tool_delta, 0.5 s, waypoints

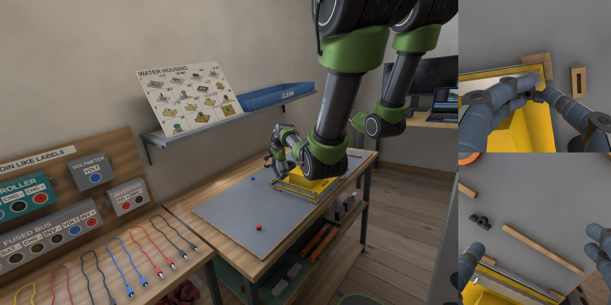R 468 482 1156, 0 100 0, 99 0 -15, 110, tips 0 -64 145, 12 63 147, -12 63 147. L 169 502 938, 2 100 -6, -44 7 89, 12, tips 0 17 145, 12 -9 147, -12 -15 147. Base. Camera 586, -5 35 94, 99 16 0

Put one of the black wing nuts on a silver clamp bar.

R500500500500500500501t500500500i500500500m500500500 L504501511499500500489t500484494i500513494m500514495
